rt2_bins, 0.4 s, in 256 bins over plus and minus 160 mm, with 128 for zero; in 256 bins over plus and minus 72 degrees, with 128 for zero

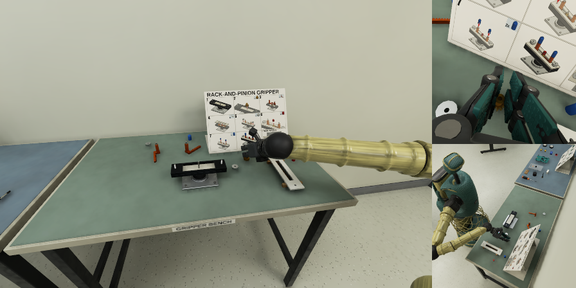R 715 -311 60, 80 7 -59, 8 -100 0, 13. Head -14 32. Camera 137 -23 488, 82 -21 -53, -24 -97 0

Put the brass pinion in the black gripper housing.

0 129 128 135 128 128 128 255 128 128
